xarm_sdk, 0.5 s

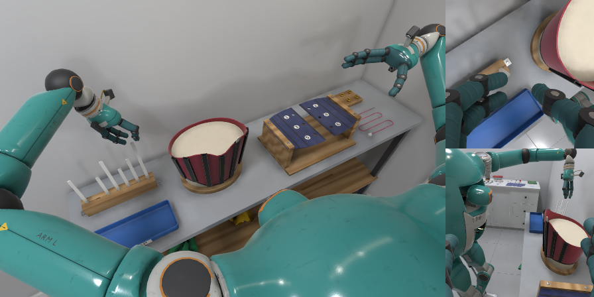R 400 -346 413, -22 96 -16, 97 24 10, 126, tips 0 -75 146, 12 74 147, -12 74 147. L 544 321 274, 13 -30 -94, -46 -86 21, 25, tips 0 21 146, 12 -20 146, -12 -21 146. Base. Camera -42 191 804, 64 -17 -75, -31 -95 -4
right.set_servo_cartesian([400.4, -345.9, 412.6, 147.9, -79.1, 135.6])
right.set_gripper_position(850)
right.move_thumb(0.0, -74.9, 145.6)
right.move_index(11.5, 73.6, 146.7)
right.move_middle(-11.5, 73.6, 146.7)
left.set_servo_cartesian([543.7, 321.0, 273.7, 167.4, -14.7, -24.7])
left.set_gripper_position(166)
left.move_thumb(0.0, 21.2, 145.6)
left.move_index(11.5, -20.4, 146.2)
left.move_middle(-11.5, -20.7, 146.4)
base.move(0.0, 0.0, 0.0)

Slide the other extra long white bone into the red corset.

right.set_servo_cartesian([400.3, -346.0, 412.6, 147.9, -79.1, 135.7])
left.set_servo_cartesian([546.8, 327.2, 268.7, 167.7, -14.6, -24.8])
left.set_gripper_position(157)
left.move_thumb(0.0, 18.7, 145.6)
left.move_index(11.5, -18.4, 146.2)
left.move_middle(-11.5, -18.2, 146.4)
base.move(0.1, 0.2, 0.0)
